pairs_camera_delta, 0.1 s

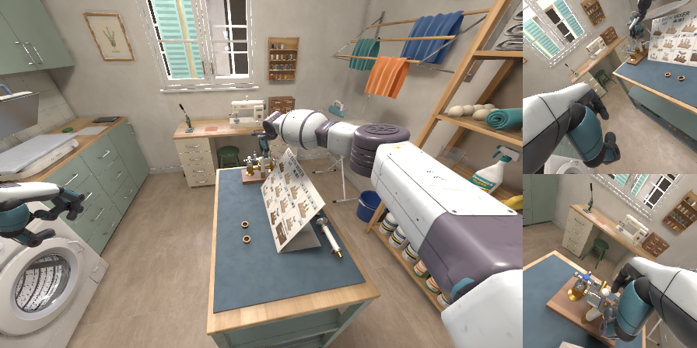R 14 -113 1001, 0 80 59, -21 -58 79, 19, tips 24 30 133, 25 86 135, 9 54 92. L -495 133 434, 0 81 59, -12 58 -80, 17, tips 24 -32 133, 25 -85 135, 8 -54 93. Base. Camera 706, 0 -81 -59

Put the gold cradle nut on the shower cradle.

R: position x=+0 y=-33 z=-24 rotation rx=-0.1 ry=+0.0 rz=+0.0 grip=+1 thumb thumb_x=+0 thumb_y=+0 thumb_z=+1 index index_x=+0 index_y=-1 index_z=+0 middle middle_x=+0 middle_y=+0 middle_z=+0 | L: position x=+0 y=+0 z=+0 grip=+1 thumb thumb_x=+0 thumb_y=-1 thumb_z=+0 index index_x=+0 index_y=+0 index_z=+0 middle middle_x=+0 middle_y=+0 middle_z=+0 | base forward=+0 left=+0 turn_left=+0.0
